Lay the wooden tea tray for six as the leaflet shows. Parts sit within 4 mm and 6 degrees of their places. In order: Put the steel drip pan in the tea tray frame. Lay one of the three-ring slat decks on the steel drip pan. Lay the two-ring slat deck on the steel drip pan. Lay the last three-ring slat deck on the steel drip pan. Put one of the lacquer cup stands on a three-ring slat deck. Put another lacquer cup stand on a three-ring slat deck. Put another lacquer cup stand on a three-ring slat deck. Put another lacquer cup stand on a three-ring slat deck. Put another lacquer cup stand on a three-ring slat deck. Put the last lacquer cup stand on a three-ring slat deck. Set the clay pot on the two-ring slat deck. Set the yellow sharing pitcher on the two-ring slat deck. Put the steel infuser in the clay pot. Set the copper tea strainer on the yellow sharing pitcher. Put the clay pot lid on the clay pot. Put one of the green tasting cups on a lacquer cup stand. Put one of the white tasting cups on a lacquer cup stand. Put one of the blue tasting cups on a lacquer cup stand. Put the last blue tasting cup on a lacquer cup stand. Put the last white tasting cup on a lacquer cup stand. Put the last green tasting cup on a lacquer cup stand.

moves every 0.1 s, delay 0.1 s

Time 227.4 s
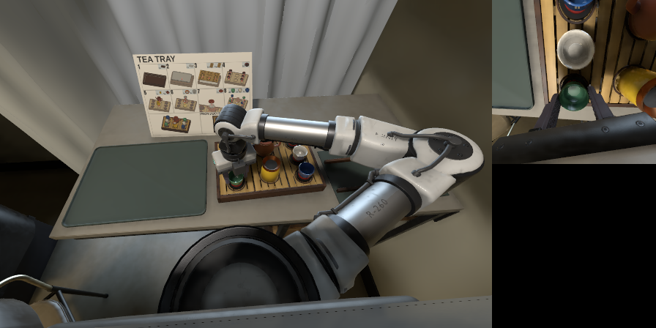C555 R492634333500600500593500537057e575564298

hold
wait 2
R500493500
R499486500
R495480499
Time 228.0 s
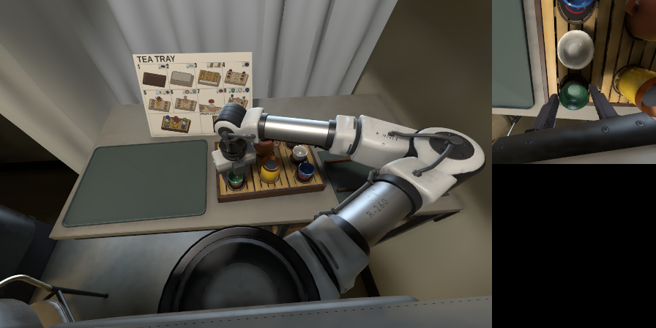C555 R492631333500600500593500537057e575562298

R487478497
R474475495
R463472493500499500540
R455472492500500500540
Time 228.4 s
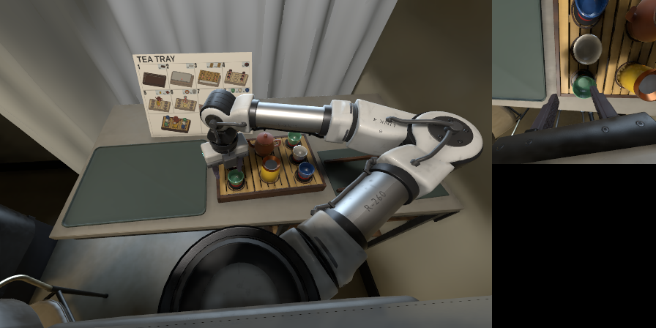C555 R485622332500600500593500537057e572558302

R453474491500500500540
R454477491500500500540
R458480492500500500540
R468488494500500500539
